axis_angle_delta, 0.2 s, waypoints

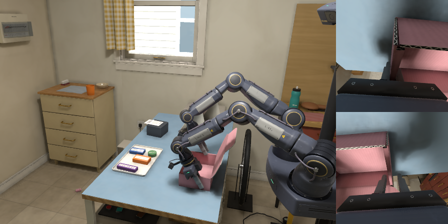R 477 -180 81, -52 7 -85, -12 -99 0, 30. L 491 55 27, -51 7 -86, -14 -99 0, 9. Base. Camera 496 1126 776, 14 -93 -34, -99 -15 1

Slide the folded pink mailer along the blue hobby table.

right position: 0.7 -2.2 6.3; rotation: -0.10 -0.38 0.92 3.8
left position: 0.4 1.9 1.9; rotation: 0.03 0.11 -0.99 11.6; gripper: 0.0
base: 0.0 0.0 0.0
